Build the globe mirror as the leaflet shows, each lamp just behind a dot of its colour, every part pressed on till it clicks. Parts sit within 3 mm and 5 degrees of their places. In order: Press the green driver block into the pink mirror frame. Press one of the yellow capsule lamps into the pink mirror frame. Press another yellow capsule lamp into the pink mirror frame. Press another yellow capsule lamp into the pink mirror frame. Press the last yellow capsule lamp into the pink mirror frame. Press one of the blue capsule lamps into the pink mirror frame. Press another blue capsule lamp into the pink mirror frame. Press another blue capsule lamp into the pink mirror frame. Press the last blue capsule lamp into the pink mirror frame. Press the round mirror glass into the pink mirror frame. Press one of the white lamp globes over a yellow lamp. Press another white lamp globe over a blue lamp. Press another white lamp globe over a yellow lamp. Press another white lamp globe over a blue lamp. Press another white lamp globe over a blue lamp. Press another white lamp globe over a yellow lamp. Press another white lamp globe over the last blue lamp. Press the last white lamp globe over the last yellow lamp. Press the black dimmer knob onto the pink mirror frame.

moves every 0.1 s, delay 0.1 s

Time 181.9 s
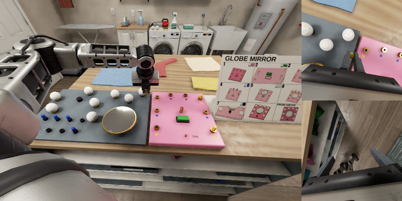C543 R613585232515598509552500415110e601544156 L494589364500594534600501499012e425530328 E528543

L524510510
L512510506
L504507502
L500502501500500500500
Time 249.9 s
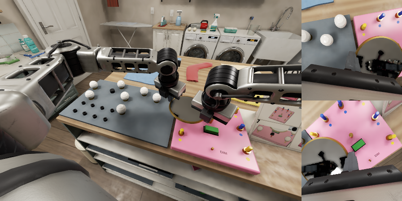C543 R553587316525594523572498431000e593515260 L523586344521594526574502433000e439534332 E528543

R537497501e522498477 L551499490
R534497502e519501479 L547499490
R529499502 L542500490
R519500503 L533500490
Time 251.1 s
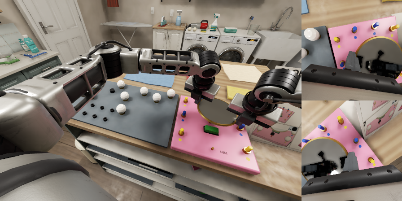C543 R580589313525594523572498430000e607516245 L550588341522594526574502432000e466535330 E528543

R492503504 L506505492
R492502504 L506503492
R493501505 L507502492
R493501505 L507502492
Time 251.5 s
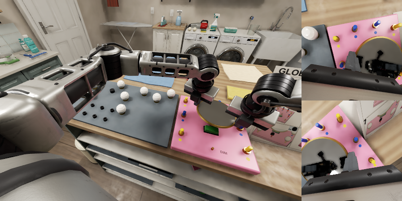C543 R579591313525594523572498430000e607517245 L549590341522594526574502432000e466536330 E528543

R493501505 L507503493
R493500505
R493499504
hold
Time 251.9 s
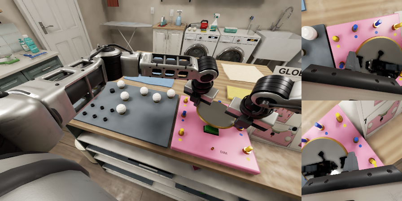C543 R580592313525594523572498430000e607518245 L550592341522594526574502432000e466536330 E528543

hold
R493503505 L506504492
R493508505 L506509492
R493510505 L507511492
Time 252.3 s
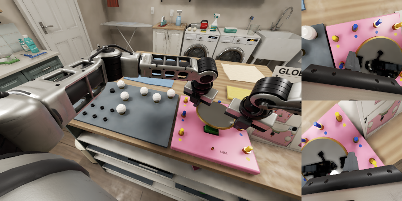C543 R580593313525594523572498430000e607518246 L549593341522594526574502432000e466537330 E528543

R493509504 L507510493
R492508504 L507509492
R492507505 L506509492
R493505505 L506507492
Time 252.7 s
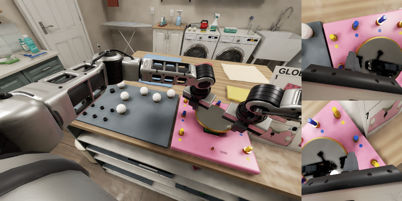C543 R580598313526594523572498430000e607521247 L550598341522594526574502432000e466540330 E528543

R493507505 L507506492
L507507492
hold
hold
R496504501 L503503495
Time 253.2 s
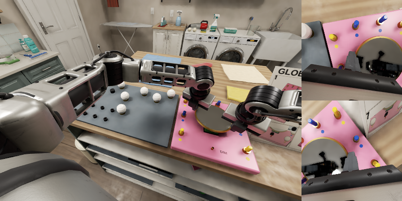C543 R580598314526594524572498430000e607521247 L550598342522594527574502433000e466541330 E528543

R500501498 L500500498
R504499494 L495498503
R507496490 L491496506
R507489490 L492490507
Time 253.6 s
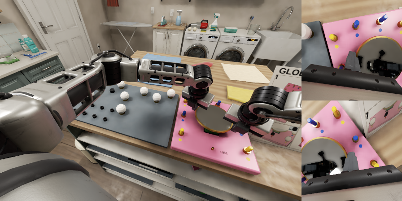C543 R581598311524594525573500431000e609521243 L548598342523594525573500431000e463540330 E528543

R506484489 L495486508
R510486476499501501500 L490487517500501500500
R516490461498503501500 L482491528500502500540
R519493453498505502500e516495456 L478494535500503500540
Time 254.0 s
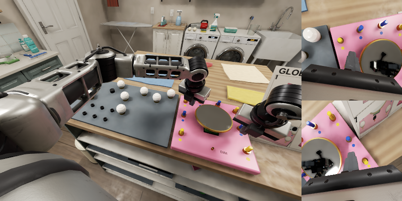C543 R585592302523594524572500430000e614518231 L544593349524594525572500430000e457538331 E528543

R520495451497506503500 L477496538500503500540
R520496450497506503500 L477498539500503500526e483496501
R519496450497506503500 L477499537500503500500
R520496450497506503500 L480498532500503500500
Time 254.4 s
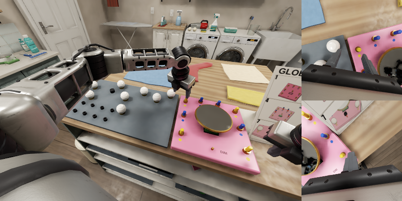C543 R592590283521596520567501425000e619518214 L535591363525594523569500427065e452537332 E528543

R520496450497506503500 L484500525
R520496449497505503500 L489502517
R520497449497505503500 L494504510
R520496450497506503500 L497503505
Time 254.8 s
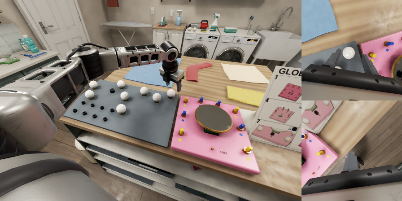C543 R602587258518597514559501420000e616528180 L527591375526594522567499426065e448537332 E528543

R519496452497506502500
R517497457497505502500e474528456
R515498463e474525464
R511501474499502501500
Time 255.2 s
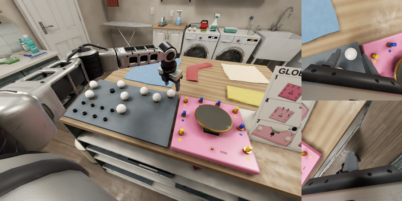C543 R610586238515598510553501415000e604540159 L527592376526594523567499426065e448538332 E528543

R507504484499501500500 L500500500
R504503493
R501501498
hold
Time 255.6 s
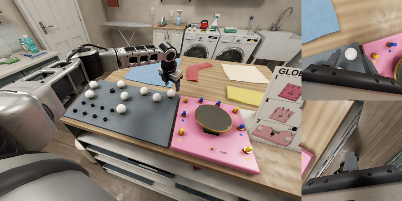C543 R612587232515598510552501415000e601542155 L527592376526594523567499426065e448538332 E528543

L500500500500501500500
hold
L500500500
L500502500
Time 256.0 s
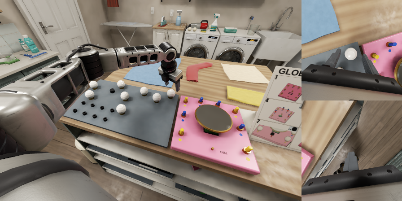C543 R612587232515598509552500415000e601542156 L527592376526594522566499425065e448538332 E528543

L500510500
L500518499
L500523499
L500523500
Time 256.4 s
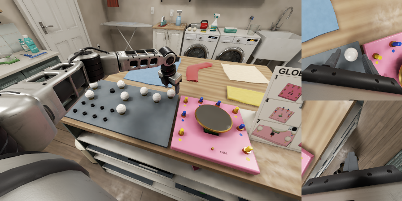C543 R612587232515598509552500415000e601542156 L527597376526594522566499425065e448540332 E528543

L500517500
L500510500
L500505500
hold
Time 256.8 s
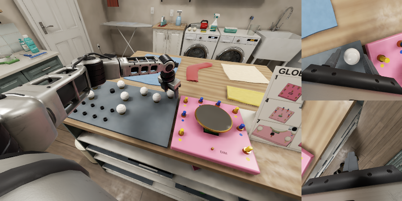C543 R612587232515598509552500415000e601542156 L527604376526594522566499425065e449543331 E528543

hold
L500500500500500500460
L500500500500500500460
L500500500500500500460
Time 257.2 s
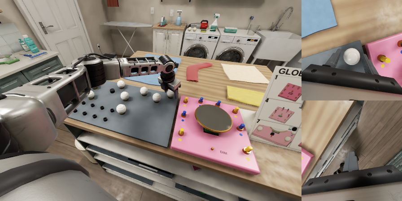C543 R612587232515598509552500415000e601542156 L527604376526594522566500425048e449544331 E528543

L500500500500500500490
L500500500500500500490
L500500500500500500490
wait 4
L500491497
L501482492e495487502
L504475481e493485502
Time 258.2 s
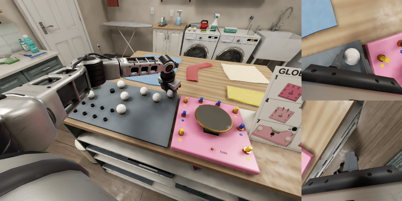C543 R612587232515598509552500415000e601542155 L527602375526594522566499425045e448541331 E528543

L507472470e495487502
L508471464e494487501
L507472462
L507475465
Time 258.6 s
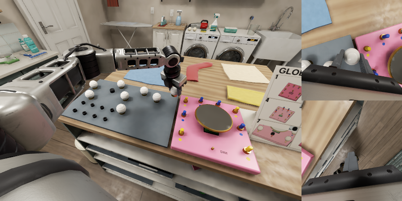C543 R612586232515598509552500415000e601542156 L530591363526594523566500425045e446536332 E528543

L506480471
L505487479
L503495487
L501499494
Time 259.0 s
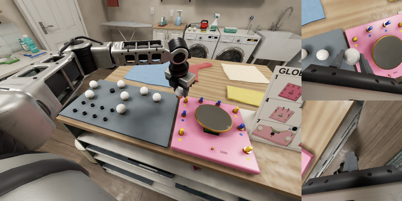C543 R612586232515598509552500415000e601542156 L532582351526594523566500425045e446533332 E528543

L501499498
hold
L500500500
B500500499
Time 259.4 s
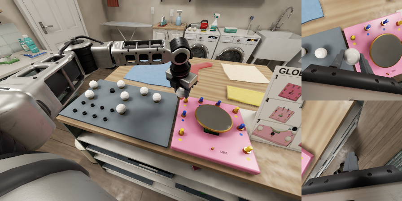C543 R612586232515598509552500415000e601542156 L532581349526594522566499425045e446532332 E528543

B500500492
B500500480
R501500499 L501500500 B500500465
L502500499 B500500452
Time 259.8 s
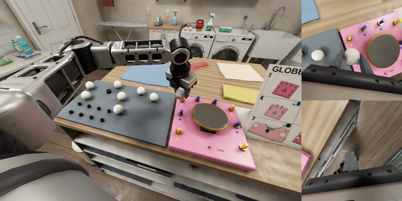C543 R612586232515598509552500415000e602542157 L532581349526594522566499425045e445533332 E528543

R500500499 B500500442
R500500499 B500500435
B500500431
B500500430
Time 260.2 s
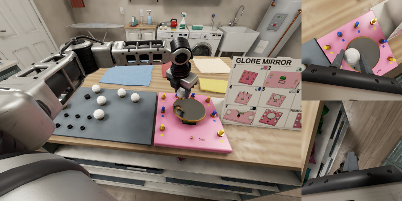C543 R612586232515598509552500415000e602542158 L533582349526594522566499425045e443533331 E528543

B500500432
B500500436
B500500444
B500500455
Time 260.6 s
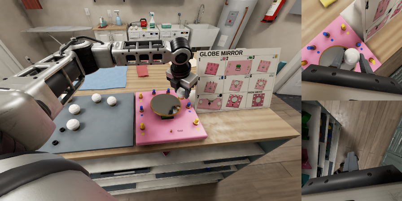C543 R612586232515598509552500415000e600542155 L533582349526594522566500425045e446533332 E528543

B500500467
B500500481
R500500501 L499500501
hold
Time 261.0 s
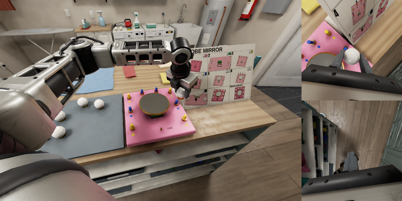C543 R612586232515598510552500415000e600542155 L532581349526594522566500425045e446533332 E528543

R499500501
hold
hold
L501503493
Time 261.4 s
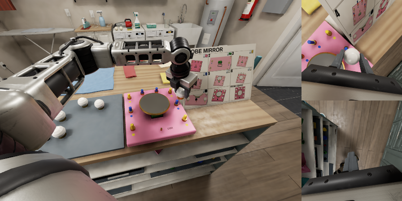C543 R612586232515598509552500415000e601542156 L532581349526594522566499425044e446533332 E528543

L503506485
L505509476
L507511470500501500500
L506512471
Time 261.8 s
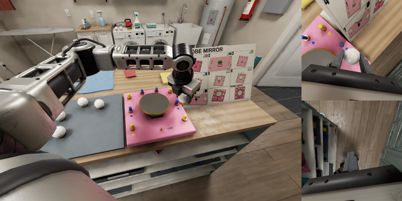C543 R612586232515598509552500415000e601542155 L534585341526594522566500425045e447534332 E528543

L505511475
L504509483
L502508490
L501505495
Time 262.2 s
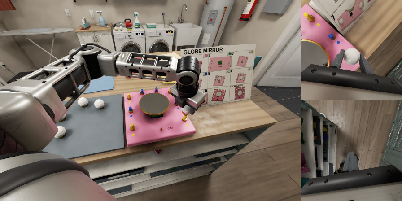C543 R612586232515598509552500415000e601542156 L536589331526594522566500425044e451537332 E528543

hold
hold
hold
L500505500
L500510500
